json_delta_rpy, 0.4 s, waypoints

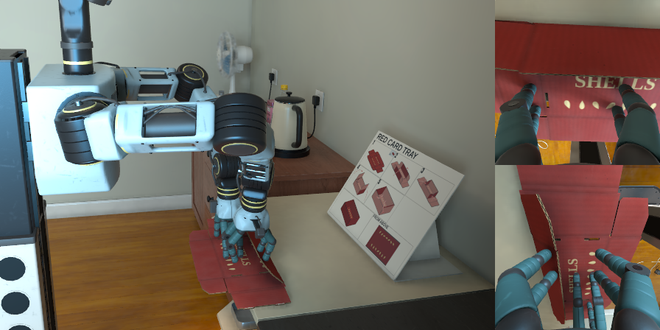R 417 -66 51, -5 17 -98, -100 0 5, 60, tips 19 -44 131, 19 33 131, -19 33 131, -19 -39 131. L 399 69 15, 1 0 -100, 0 -100 0, 112, tips 19 66 131, 19 -66 131, -19 -66 131, -19 63 132. Base. Camera 121 -1181 658, 24 92 -31, 97 -25 3

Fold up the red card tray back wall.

{"right": {"position": {"x": -1.6, "y": -0.3, "z": -2.7}, "rotation": {"roll": -0.2, "pitch": 0.5, "yaw": 0.0}, "grip": 0.55, "thumb": {"thumb_x": 0.0, "thumb_y": 4.8, "thumb_z": 0.9}, "index": {"index_x": 0.0, "index_y": 3.2, "index_z": 0.0}, "middle": {"middle_x": 0.0, "middle_y": 3.2, "middle_z": 0.0}, "ring": {"ring_x": 0.0, "ring_y": -1.6, "ring_z": 0.0}}, "left": {"position": {"x": -1.3, "y": 0.9, "z": -10.1}, "rotation": {"roll": 1.3, "pitch": 0.1, "yaw": 0.8}, "grip": 0.91, "thumb": {"thumb_x": 0.8, "thumb_y": -3.5, "thumb_z": 1.1}, "index": {"index_x": 0.0, "index_y": 3.2, "index_z": 1.4}, "middle": {"middle_x": 0.0, "middle_y": -4.4, "middle_z": -1.6}, "ring": {"ring_x": 0.0, "ring_y": 7.1, "ring_z": -2.8}}, "base": {"forward": 0.3, "left": -0.2, "turn_left": 0.0}}
